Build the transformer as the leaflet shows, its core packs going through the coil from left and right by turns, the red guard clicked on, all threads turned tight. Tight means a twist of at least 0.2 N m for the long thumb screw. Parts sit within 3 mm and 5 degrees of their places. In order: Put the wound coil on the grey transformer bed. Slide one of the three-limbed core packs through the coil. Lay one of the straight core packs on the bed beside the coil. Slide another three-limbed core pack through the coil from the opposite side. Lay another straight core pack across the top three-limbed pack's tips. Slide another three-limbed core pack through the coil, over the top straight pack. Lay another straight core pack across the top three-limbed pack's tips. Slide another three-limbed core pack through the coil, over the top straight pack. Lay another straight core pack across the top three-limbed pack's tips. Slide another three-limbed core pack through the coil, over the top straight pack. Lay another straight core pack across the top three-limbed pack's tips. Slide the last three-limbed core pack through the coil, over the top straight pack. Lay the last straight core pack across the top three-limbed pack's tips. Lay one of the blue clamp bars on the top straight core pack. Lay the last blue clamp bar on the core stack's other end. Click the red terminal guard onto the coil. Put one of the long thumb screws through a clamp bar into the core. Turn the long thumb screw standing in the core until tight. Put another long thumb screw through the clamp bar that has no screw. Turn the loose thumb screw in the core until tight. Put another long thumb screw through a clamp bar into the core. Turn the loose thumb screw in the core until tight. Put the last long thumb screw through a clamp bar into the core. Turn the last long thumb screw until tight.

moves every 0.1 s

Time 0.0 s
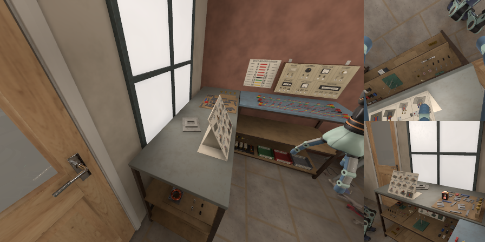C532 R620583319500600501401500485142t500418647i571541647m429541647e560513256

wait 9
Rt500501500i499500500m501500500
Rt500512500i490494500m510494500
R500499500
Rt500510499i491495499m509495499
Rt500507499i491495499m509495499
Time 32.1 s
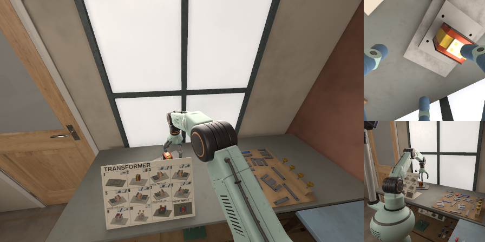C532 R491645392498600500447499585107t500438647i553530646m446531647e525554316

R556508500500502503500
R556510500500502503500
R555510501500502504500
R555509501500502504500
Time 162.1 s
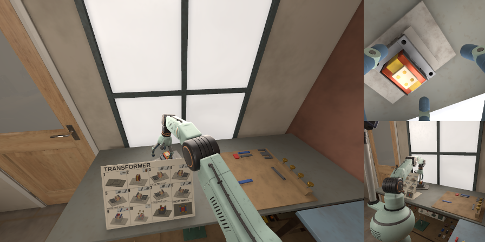C532 R467651392479597487419490557107t500438647i553530646m446531646e517575323

R520484497
R532489496500501500500
R543494495
R550498494500501499500
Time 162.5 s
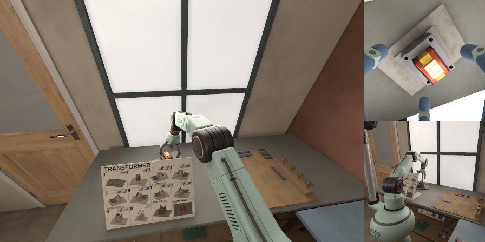C532 R483647391479597487419490558107t500438647i553530646m446531646e524562321

R554500494500501499500
R554501493500501499500
R554501493500502499500
R555501493
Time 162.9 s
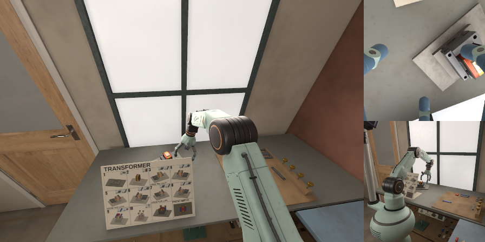C532 R504647389479597488421490560107t500438647i553530646m446531646e536552318

R555502494500501499500
R553502494500502499500
R554502494
R555502493500502500500
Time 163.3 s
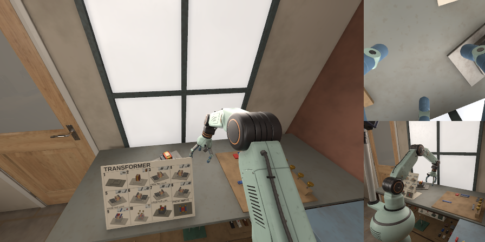C532 R531648386479597489422490562107t500438647i553530646m446531646e548547316

R555501494500502499500
R553502494500502499500
R553502494500502499500
R555502494500502499500
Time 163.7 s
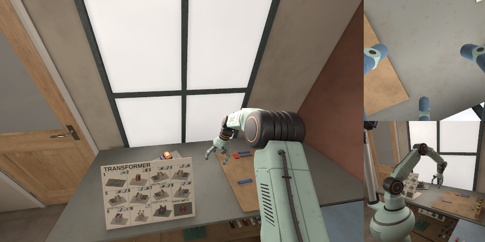C532 R555649384479597490424490564107t500438647i553530646m446531646e559545315

R555502494500502499500
R554502494
R554502494501502499500
R554502493
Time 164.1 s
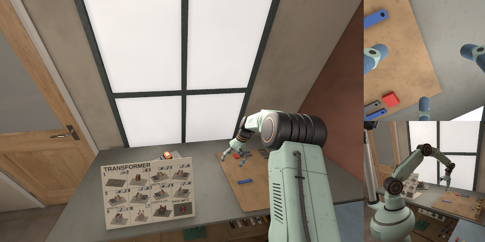C532 R580650382480598492426490567107t500438647i553530646m446531646e571546314

R554502493500502500500
R553502494500502500500
R554502494500502499500
R555502494
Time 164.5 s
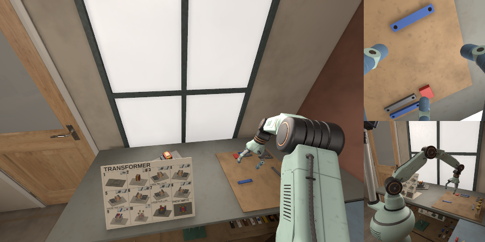C532 R604651379479598493428490569107t500438647i553530646m446531646e583550313

R553502494501501499500
R554502494501502499500
R554502494
R554503494500502499500
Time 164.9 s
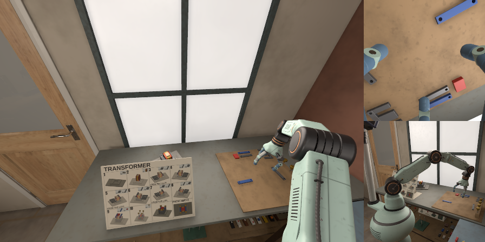C532 R628652377480598494429490570107t500438647i553530646m446531646e595558313

R551504495
R548505495
R540509495501501500500
R531513496
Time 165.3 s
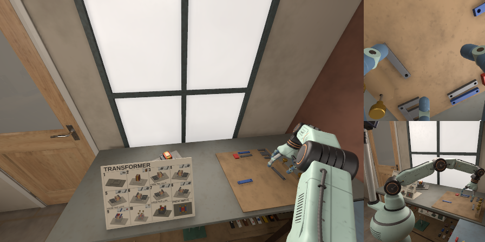C532 R646654375479598494430489571107t500438647i553530646m446531646e607572312

R519516498
R508516500
R503510500
hold
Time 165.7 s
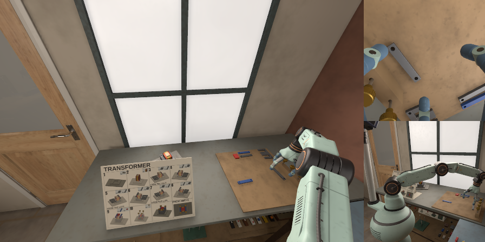C532 R651660375480598495431489571107t500438647i553530646m446531646e610579312

hold
hold
R499506501
R499513501
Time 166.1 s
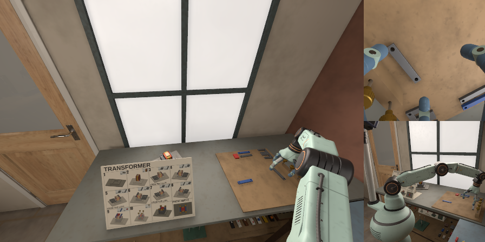C532 R651662375480598495431489571107t500438647i553530646m446531646e610579313

R500518501
R500519500499499499500
R500518500
R500515500
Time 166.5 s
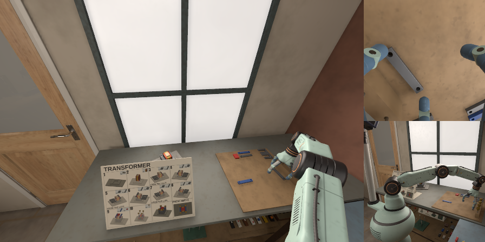C532 R651670375481598494430491571107t500438647i553530646m446531646e611584314

R500511500
R500507500t500505500i494497500m506497500
R500504501t500511500i489494500m511494500
R499502501i489494500m511494500
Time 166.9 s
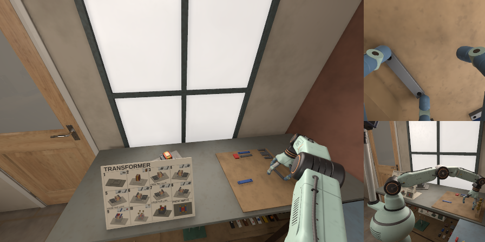C532 R651672375481598494430491571094t500444647i546527646m451529646e611586314

R499501500t500508500i489494500m499501500
Rt500495500i490494500
Rt500501500i495497500m508494500
R500502500t500509499i488493497m519487498
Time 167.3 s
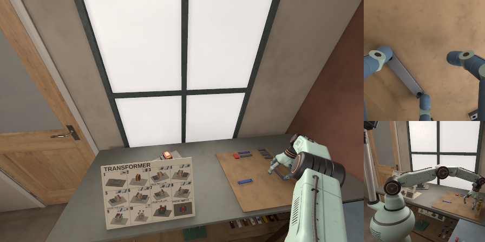C532 R651672375481598494430491571085t500444647i536521646m454528646e611586314

Rt500518498i482490495m527483496
R500501499t500518498
R499501499i491495498
R499502500
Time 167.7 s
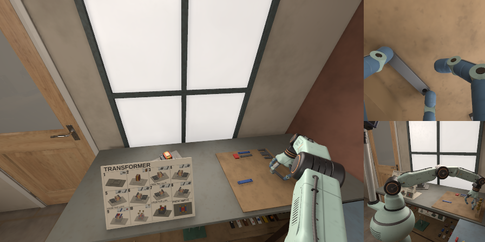C532 R651672375481598494430491571069t500445646i520512642m463533646e611586314

hold
hold
R499495500
R498487500
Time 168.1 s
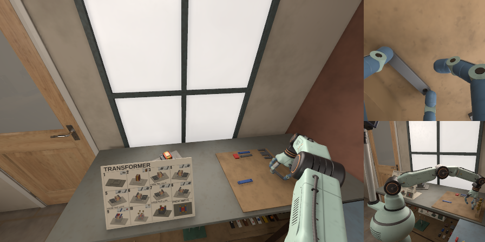C532 R651672375481598493430491571068t500445646i520512642m464533646e611585314

R493479502501502500500
R484476503500506499500
R470479506499511498500
R459484509498516497500
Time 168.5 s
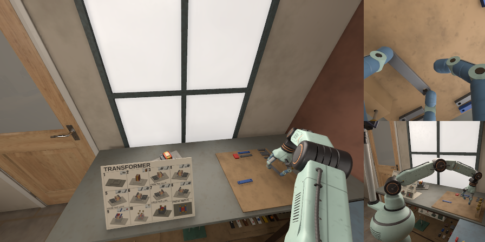C532 R641662377482598496439493579068t500445646i520512642m464533646e605573314

R451490510497520497500
R447493510497523496500
R445495511498526496500
R444496511498528496500
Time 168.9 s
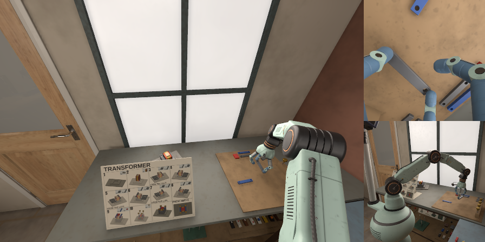C532 R618659381487599498472498596068t500445646i520512642m464533646e592558315

R445496511498529496500
R445496512499530496500
R448496511499531496500
R448496510499532496500
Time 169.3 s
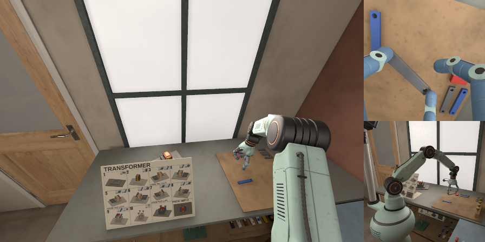C532 R597658386492600500513501599068t500445646i520512642m465533646e577550315

R449496510500531496500
R449496511501531496500
R450497511501532497500
R450496511501532497500
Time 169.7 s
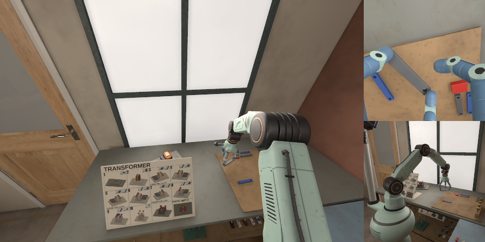C532 R574657390499600503557498582068t500445646i520512642m465533646e564546316

R450496510502531497500
R450497510503531498500
R449497510503532498500
R449497511503532498500
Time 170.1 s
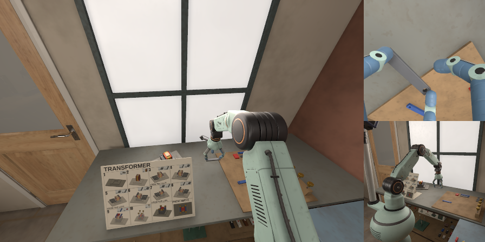C532 R549655395506600506591492541068t500445646i520512642m465533646e551546317

R448496511504531498500
R446496512505532498500
R445497512505531498500
R445497511505530499500
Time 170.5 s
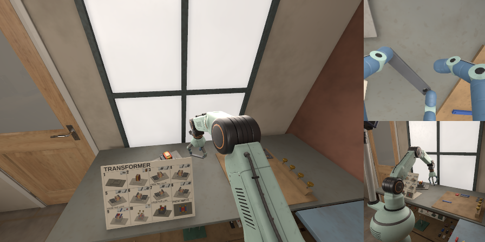C532 R528653399511599508599489500068t500445646i520512642m465533646e538551318

R445496511506528499500
R446496511506526499500
R448499510505523500500
R451502508504520500500
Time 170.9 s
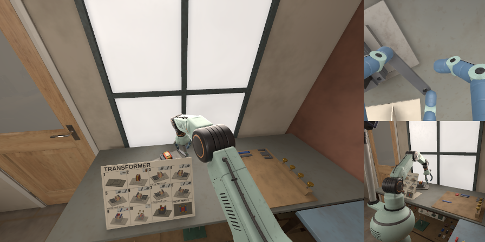C532 R504652403516598510591489460068t500445646i520512642m465533646e525561321

R457507505504516500500
R466512501504512500500
R478513498502506500500
R487512496
